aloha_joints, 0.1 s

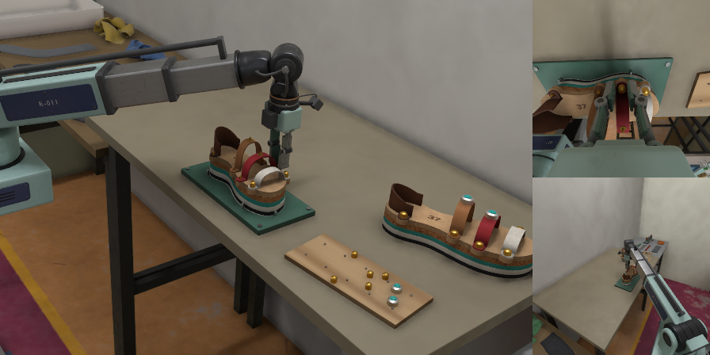R joints 43 104 122 122 0 -104 -43, 553 -464 97, 1 0 -100, 0 -100 0, 21. Torso joints 701. Base. Camera -331 -1505 795, 56 68 -48, 80 -60 7
[0.747, 1.815, 0.122, 0.122, 0.005, -1.812, -0.748, 0.21, 0.701, 0.000, 0.000, 0.000]

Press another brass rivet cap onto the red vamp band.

[0.747, 1.828, 0.123, 0.123, 0.005, -1.825, -0.748, 0.22, 0.701, 0.000, 0.000, 0.000]
